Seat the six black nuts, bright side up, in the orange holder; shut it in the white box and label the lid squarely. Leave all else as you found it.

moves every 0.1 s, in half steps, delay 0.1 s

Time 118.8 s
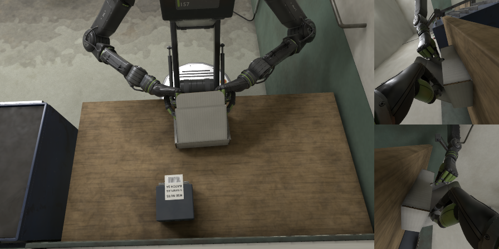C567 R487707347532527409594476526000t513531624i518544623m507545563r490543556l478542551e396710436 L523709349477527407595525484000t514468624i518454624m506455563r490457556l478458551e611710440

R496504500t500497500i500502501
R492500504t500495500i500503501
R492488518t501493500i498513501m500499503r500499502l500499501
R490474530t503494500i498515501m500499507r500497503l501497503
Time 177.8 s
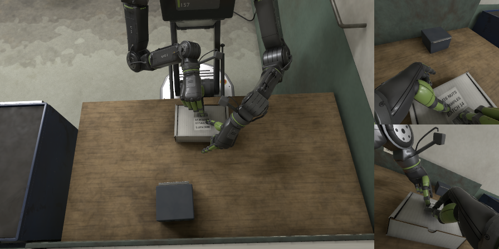C567 R506709351525583451483453413000t516542624i518553625m506545563r490543556l478542551e440725423 L509716329442577527518479596065t519509624i515400626m507457575r490460566l478461560e577702401

Rt501495500i500506500 Lt494495501
R500496504t500491500i499508500m500499505r500500503l501498502 Lt492493501
R500496506t500490500m500499504r500499503l501498506
R500494512t501491500i499504500m500499508r500498507l500499504 Lt490492501
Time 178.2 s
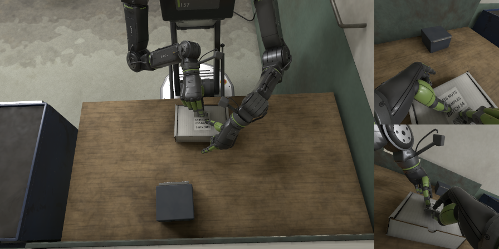C567 R506709351525583451483453413000t515537624i517558625m506544564r490543556l478541551e440725423 L509716328442576528518479596066t520510624i515400626m507457575r490460566l478461560e577702401

R500492520500500498500t501493501i499502500r500499503l500499503 Lt490490502
R500490524m500501504r500500502l500500502 Lt489488502
R502488524i499500500m500500502r500500502 L502506502t489485503
R502482524t500499500m500500502l500500502 Lt489484502
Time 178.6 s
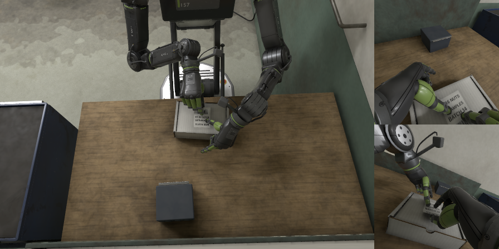C567 R506708354526583451482454413010t515528624i516563625m506543571r490541561l478539556e440725424 L509717329442576528518478596069t518513623i515400626m507457575r490460566l478461560e577702401

R500476524m500500502r500500502 Lt489482502
R500468518t500501500m500500502r500500502l500500502 Lt488481502
R500462512t500503500r500500502 Lt488480503
R500462506l501500501 Lt488478503
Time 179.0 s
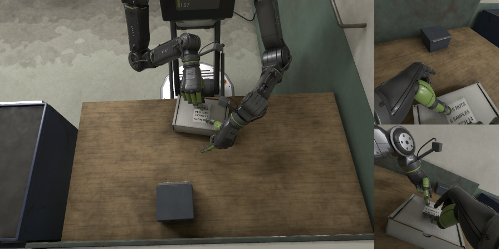C567 R506705358525583451483454413012t515526625i516563625m506544573r490541564l478539558e442726424 L509716329442576528518478596069t518513623i515400626m507457575r490460566l478461560e577702401

R500470504t501505499r500499501e508490480 Lt487476503
R498478504t501506498r500499501 L502514502496502498500t486474503
Rt501503499 Lt488477501
Rt500501500
